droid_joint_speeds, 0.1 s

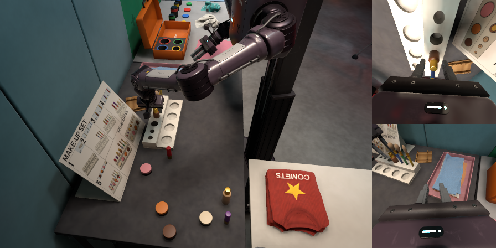R joints 28 85 -131 136 71 -13 -140, 258 -269 169, 81 14 -57, 17 -99 -1, 26. L joints 77 24 -106 76 -53 11 38, 495 31 101, -10 -36 -93, 97 -26 0, 44. Torso joints 833. Base. Camera 442 918 963, -7 -67 -74, -99 14 -3

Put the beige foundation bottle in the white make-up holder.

[0.00, -0.01, 0.00, 0.00, 0.01, 0.00, -0.01, 0.76, 0.14, 0.47, 0.06, 0.48, -0.13, -0.02, -0.02, 0.57, 0.000, 0.000, 0.000, 0.00]
